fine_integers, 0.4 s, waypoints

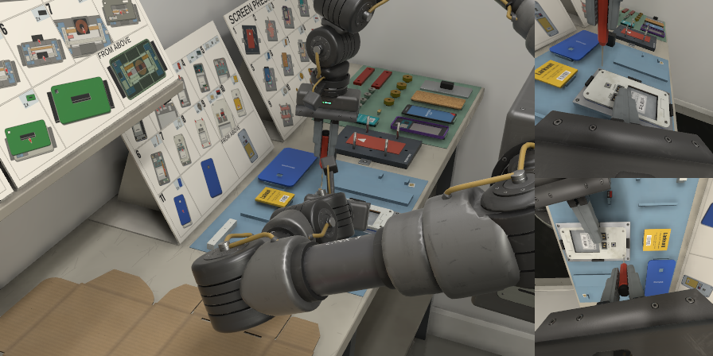R 500 -256 116, 0 0 -100, 97 24 0, 14. L 440 -209 34, 19 -88 -42, -98 -21 0, 0. Base. Camera 17 1048 823, 36 -79 -49, -90 -43 4
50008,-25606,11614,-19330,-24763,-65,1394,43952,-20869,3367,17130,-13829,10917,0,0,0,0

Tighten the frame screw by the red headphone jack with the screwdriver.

49959,-25700,10227,-19327,-24746,-70,26,43995,-20792,2767,17256,-13926,10798,6,0,1,0
